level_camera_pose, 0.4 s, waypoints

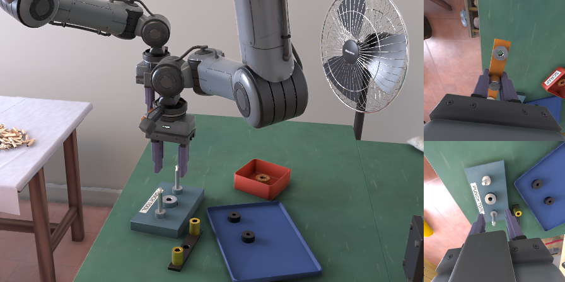R -74 577 1097, -1 100 1, 96 1 -29, 46. L -127 556 1379, 0 100 0, 96 0 -29, 25. Base. Camera 702, 1 42 91, 100 -3 0
R481644524499600501596501471046 L468639595500600500596500471025 B500500500

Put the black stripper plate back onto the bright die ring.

R488648504500600500596500471046 L468639595500600500596500471015
